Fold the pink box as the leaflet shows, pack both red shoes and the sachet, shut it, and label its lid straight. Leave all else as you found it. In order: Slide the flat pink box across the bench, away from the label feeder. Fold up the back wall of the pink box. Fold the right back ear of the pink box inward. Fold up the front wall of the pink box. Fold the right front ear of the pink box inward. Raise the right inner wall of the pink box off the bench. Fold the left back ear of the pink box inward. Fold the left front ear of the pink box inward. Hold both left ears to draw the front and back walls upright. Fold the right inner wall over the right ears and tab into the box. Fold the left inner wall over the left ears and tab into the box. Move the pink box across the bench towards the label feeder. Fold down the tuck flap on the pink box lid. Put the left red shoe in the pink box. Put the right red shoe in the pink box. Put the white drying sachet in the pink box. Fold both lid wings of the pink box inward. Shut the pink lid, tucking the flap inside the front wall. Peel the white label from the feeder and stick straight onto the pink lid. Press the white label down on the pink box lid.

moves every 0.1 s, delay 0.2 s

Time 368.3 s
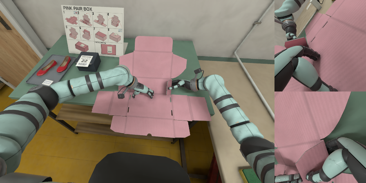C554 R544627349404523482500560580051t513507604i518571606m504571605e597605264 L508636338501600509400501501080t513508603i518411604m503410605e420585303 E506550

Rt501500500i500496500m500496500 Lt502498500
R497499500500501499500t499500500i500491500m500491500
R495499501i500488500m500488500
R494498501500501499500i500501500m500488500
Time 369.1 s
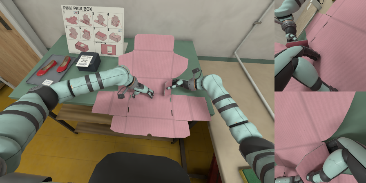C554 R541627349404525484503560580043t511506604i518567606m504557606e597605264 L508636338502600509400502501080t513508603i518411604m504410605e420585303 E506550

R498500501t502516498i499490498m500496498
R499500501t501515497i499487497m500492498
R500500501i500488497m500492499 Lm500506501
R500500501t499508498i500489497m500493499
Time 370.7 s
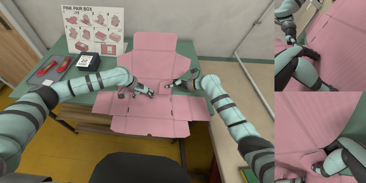C554 R540628350404525485503560580006t512527603i518544605m503546604e596605265 L508636338501600509400501500080t513508603i518411604m504410605e420585303 E506550

R500495495500498501500t500497500i500503500m500502500
R500495496500498501500t501496500i500504499m500503499
R517496498500498502500t501490501i500514500m500513500 Lm499508502
R541498499501496503500t502482500i499523499m500520499
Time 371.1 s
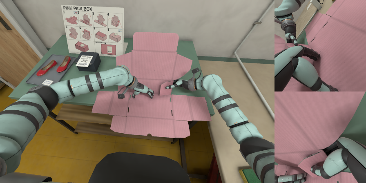C554 R541626348404524483501560580015t511523604i518549605m503552605e597605264 L508636338502600509400502500080t513508603i518411604m504410605e420585303 E506550

R546497487507500500500t501479500i500523500m500522499e516501481
R535492470515506496500t500481500i500519500m500518500
R523489458521510494500t500484499i500516500m500515500
R514487453524511493500t500489499i500514500m500514501
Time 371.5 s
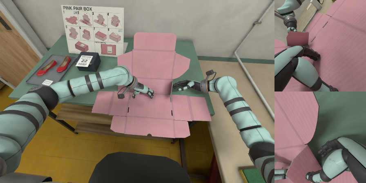C554 R556625344404525484500554584057t513504604i517573605m503573604e602604260 L508636338502600509400502501080t514508603i518411604m504410605e420585303 E506550

R509487452525510493500e492519427
R508488452525510493500e479518427
R500492451525510494500e465517427
R489497449525509494500e451513428
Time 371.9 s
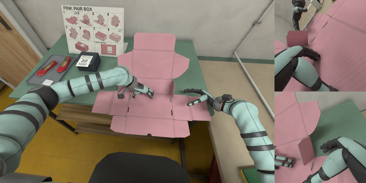C554 R563621325408536511519520596081t513490603i518589604m503589606e605612229 L508636338502600509400502501080t513508603i518411604m503410605e420585303 E506550

R478502449523508494500e439507431 Lm500508501
R470505451522507495500e433498437
R466507452521506496500e441486442
R465508453520506496500e450476448
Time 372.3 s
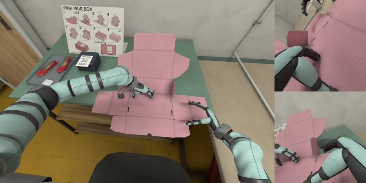C554 R557621304415537536532483593081t513490603i518589604m503589606e584617198 L508636339502600509400502501080t513508603i518411604m503410605e420585304 E506550

R476505467515505497500e465481466
R490501487
R498500498501500500500
Lm501508501
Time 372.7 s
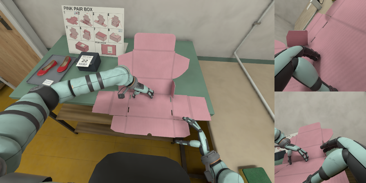C554 R546624288421531552538458583081t513490603i518589604m503589606e562610177 L508636339501600509400501500080t513507603i518411604m503410605e421585304 E506550

Lm501508502
hold
hold
hold
hold
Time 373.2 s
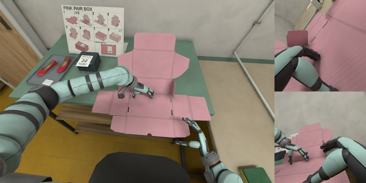C554 R546624288420531552538458583081t513490603i518589604m503589606e561609176 L508636339502600509400502500080t513507603i518411604m503410605e420585304 E506550

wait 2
R499510501e502501502
R500520502e504503505
R501524502e505505506
R501524502e506505507
R500520505e506506509 Lt501499500
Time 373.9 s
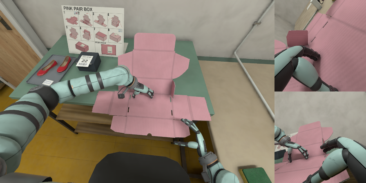C554 R546628288420530552538458583081t513490603i518589604m503589606e562610177 L508636339502600509400502500080t513507603i518411604m503410605e420585304 E506550

R499516509e504507511
R498510514
R497503519
R498496519
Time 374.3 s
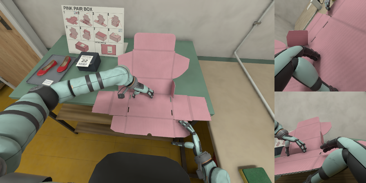C554 R546638291420530552538458583081t513490603i518589604m503589606e564613181 L508636339502600509400502500080t513508603i518411604m503410605e420585304 E506550

R498489516500500498500
R496477509502497493500
R493466505504493486500
R491463507506490482500t501503501 Lm503505501
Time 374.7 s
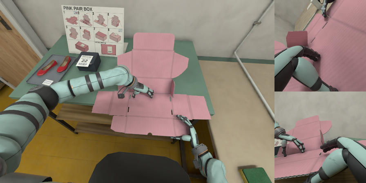C554 R545637298420531552537458583081t512488603i518589604m503589606e567616187 L508636339502600509400502500080t513508602i518411604m502412605e420585304 E506550

R490465510507489480500
R490467514509488480500t502504502 Lm504503501
R490469517510488481500t502505502 Lm504502501
R489474521511489481500t503506502 Lt503498501m504501501
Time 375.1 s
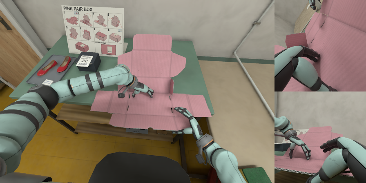C554 R542624301424548544513445582081t511487602i518589604m503589606e589613193 L508635339501600509400501500080t512508602i518411604m502414606e420584305 E506550

R489479523511489481500 Lm504500501
R490484525511488481500t502505502 Lm504499501
R492491527511488481500 Lm503498501
R493500530512488482500e514492548
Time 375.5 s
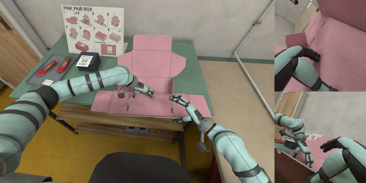C554 R538613310434564540477432570081t514489603i518589604m503589606e604611215 L508635339501600509400501499080t513508603i518411604m503414606e420584304 E506550

R494506530512488484500t498506502e509492544 Lm503498500
R497505520508492491500 Lm503497500
Rt495508502
Rt494507502
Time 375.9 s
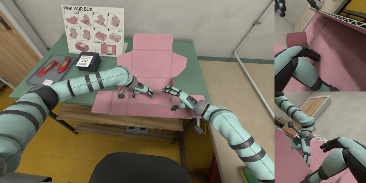C554 R536614322444572540449431552081t518488603i518589604m503589606e609609232 L508636339502600509400502499080t514507603i518411604m504413605e420585303 E506550

Rt493506501 Lm502497501
Rt493505501 Lt501499500
Rt493504500
Rt493503500 Lm501497500
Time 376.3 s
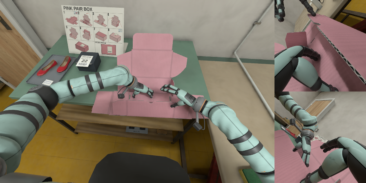C554 R536614323444572541448431551081t516491604i518589604m503589606e609608232 L508636339501600509400501500080t514507603i518411604m504411605e420585304 E506550

Rt493502500
Rt494501500 Lt501500500
Rt495500499
Lm501497500
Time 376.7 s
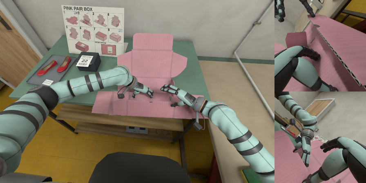C554 R536614323444572541448431551081t513493604i518589604m503589606e609608232 L508636339502600509400502500080t513506603i518411604m504411606e420585304 E506550

Rt496499499
Rt496499499
Rt496498499 Lm500497500
hold
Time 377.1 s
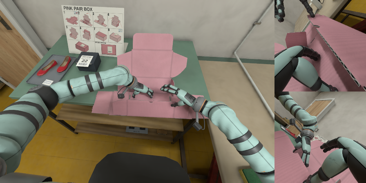C554 R536614323444572541448431551081t512492603i518589604m503589606e609608232 L508636339502600509400502500080t513506603i518411604m504411605e420585304 E506550

Rt497498498
hold
R500499498499501501500t496500498
R502494485494506507500t497500499
R505490471489511514500t497501500
R507495467488513518500t501502501 Lm500496499
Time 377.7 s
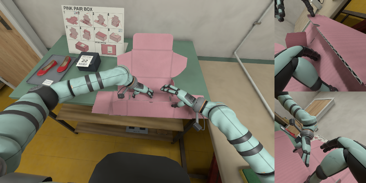C554 R536614322443572540451431553081t511491602i518589604m503589606e609609232 L508636339502600509400502500080t513506603i518411604m504411605e420585303 E506550

R509505468488514521500t499503501
R509515471487514523500t501503500
R508520476487513522500t500499501e484499456 Lm500497500
R505514486492507513500t501497501e490499475
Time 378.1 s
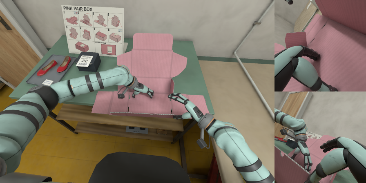C554 R539614308432561540483434573081t510493603i518589604m503589606e604611211 L508636339501600509400501500080t513507603i518411604m504410605e420585304 E506550

R501504496497502504500t501496500e497499493
Rt502498500 Lm500498501
Rt502499500
hold
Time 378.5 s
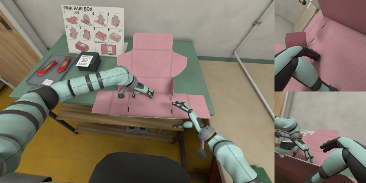C554 R541618303427554541501440580081t511490603i518589604m503589606e600610199 L508636339501600509400501500080t513507603i518411604m504409605e420585304 E506550

hold
Lm500498500
Lt502500500
Lm500499500
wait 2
Re492504497
Re475511492
Re462516490
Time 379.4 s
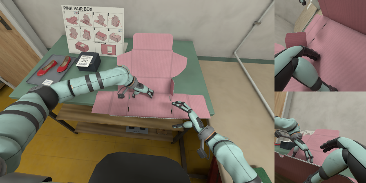C554 R541618303427554541501440580081t512489603i518589604m503589606e600610199 L508636339501600509400501500080t513507603i518411604m504410605e420585304 E506550

Re456516491
Re454515495
Re453512498 Lm499500501
Re455509501
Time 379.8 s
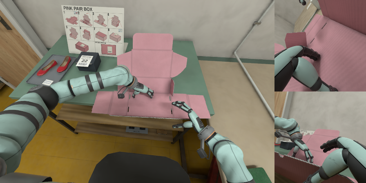C554 R541618303427554541501440580081t512489603i518589604m503589606e585616196 L508636339501600509400501500080t513507603i518411604m504410605e420585304 E506550

Re472505502
Lt503500500
Lm500500501
hold
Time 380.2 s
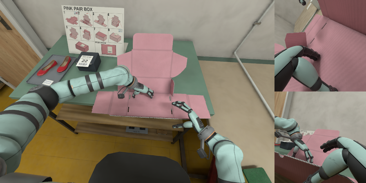C554 R541618303427554541501440580081t512489603i518589604m503589606e568620196 L508636339501600509400501500080t513507603i518411604m503410605e421585304 E506550

hold
hold
R506499485497500502500t500505501i500491501m500495499e514491483
R512498469494500505500t500510501i500485501m500490499e522482468
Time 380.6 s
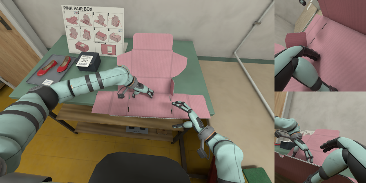C554 R541618303427554541501440580081t512489603i518589604m503589606e568620196 L508636339502600509400502500080t513507603i518411604m503410605e420585304 E506550

R514498464494500506500t500511501i500486501m500488500 Lm499501500
R515499466493501507500t500513500i500495500m500487500
R515502471490501508500t500506500i500495500m500494500
R513505478488501510500t500505500m500495500 Lt503499500
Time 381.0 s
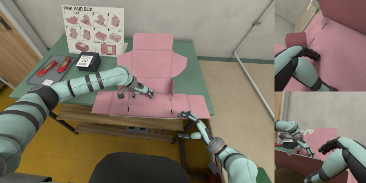C554 R546618290423552537505447585064t513500605i517574605m503579605e574614185 L508636339502600509400502500080t513507603i518411604m503410605e420585304 E506550

R513508487487501511500t500505500m500498500 Lm500501501
R512510496487501511500t501518499i500490500m500494500
R512513506487501511500t500502500i500498500m500499500
R512517513487501511500i500502500m500499500
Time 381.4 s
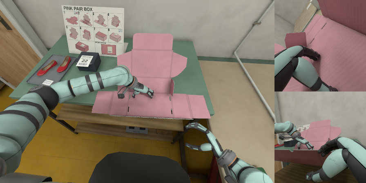C554 R552621282416546530514465593051t513508605i517571605m503572605e578606176 L508636339501600509400501500080t513507602i518411604m503410605e421585304 E506550

R512519518487501511500m500501500 Lt504500500
R510517519488501511500
R506510512492501506500 Lm501502501
R502502504
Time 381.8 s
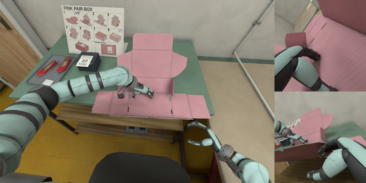C554 R557628287409535523519487597048t512509605i517570605m503570605e587608182 L508636339502600509400501500080t513507602i518411604m503410605e420585304 E506550

R500499500 Lt503499500
hold
R500499500500500500500
hold
hold
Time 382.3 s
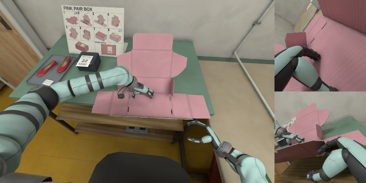C554 R558630289408533522520492598050t512508605i517571605m503571605e590609185 L508636339502600509400502500080t514507602i518411604m504410605e420585304 E506550

Lm500502501
hold
Lm499502502
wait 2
R500503512
R501506526e501513524 Lm500502501
R500503532502501500500
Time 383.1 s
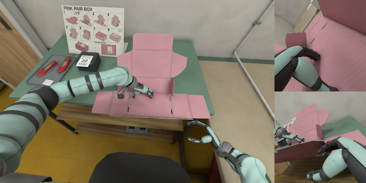C554 R558630290408533522520492598050t512508605i517571605m503571605e590609186 L508636339502600509400502500080t514507602i518411604m503410606e420585304 E506550

R497499532506502500500
R489497527511502499500
R480495521516502499500
R473493511520500498500 Lt501499500
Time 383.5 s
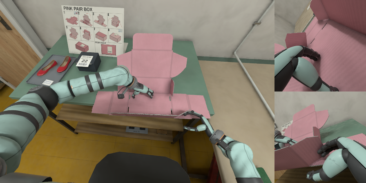C554 R557632304408531525522485597049t512508605i517569605m503571605e589615197 L508636339502600509400502500080t515508602i518411604m503410606e420585304 E506550

R471492502521498497500i501503500e468510506
R472489493514495497500e490503499 Lm500502500
R475487489506493497500e504498496
R485491492502495498500
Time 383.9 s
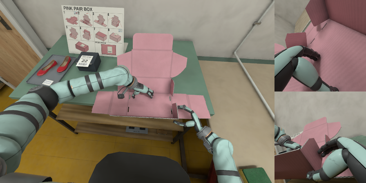C554 R546629308409526532519458589050t512508605i517571605m503571605e575621202 L508636339502600509400502500080t515507602i518411604m503410606e420585303 E506550

hold
Ri501499500 Lt500499500
Lm501502501
Lt500499501
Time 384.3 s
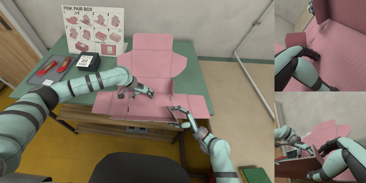C554 R540626305408527528513455588050t512508605i518572605m503571605e575621201 L508636339502600509400502500080t515508602i518411604m503410605e420585304 E506550

R499499499t500504500m500496500 Lm501502502
R497499499500499499500t500510500i499500500m500491500 Lt499498501
R495499500500498499500t500512500m500488500
R495500501500498499500t500511500m500501500
R495500500t501500500i500498500m500501500 Lt499499500m500502501
R494500500500499499500t501505499i500493500m500499499
